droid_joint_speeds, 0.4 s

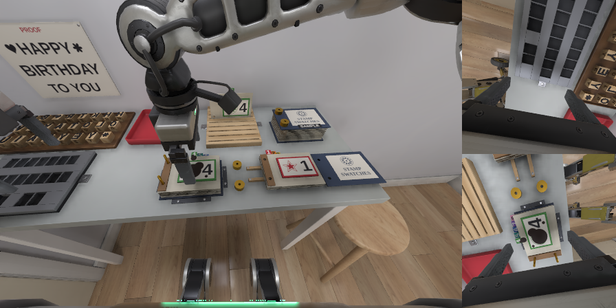R joints 120 -1 -104 95 -60 75 -5, 335 83 92, 0 0 -100, -100 -7 0, 110. L joints 102 92 -84 119 -81 105 -57, 313 404 100, 0 0 -100, 100 8 0, 110. Torso joints 252. Base. Head 0 49. Camera 118 0 342, 66 0 -75, 0 -100 0

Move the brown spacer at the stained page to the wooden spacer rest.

[-0.07, -0.52, 0.05, -0.60, 0.07, 0.09, -0.06, 0.00, 0.00, 0.00, 0.00, 0.00, 0.00, 0.01, 0.00, 0.00, -0.002, 0.000, 0.000, 0.000, 0.00, 0.00]
